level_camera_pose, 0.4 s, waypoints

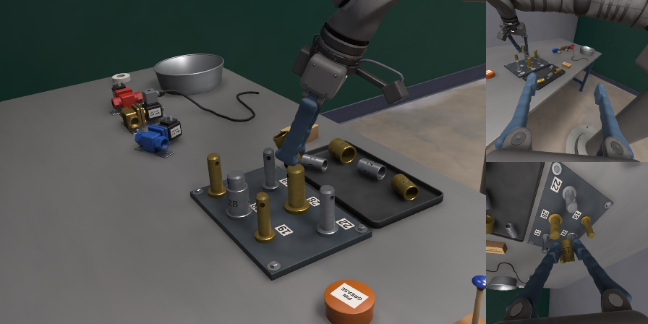R 45 345 709, -39 91 17, -39 1 -92, 24. L 525 238 771, -85 24 46, 48 -1 88, 124. Camera 481, -4 45 89, 100 8 0
R511586427461591517461501408024 L631559443415524546548499588124

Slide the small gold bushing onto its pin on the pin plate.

R503588417432573507489500401000 L631559443415524546548500588124
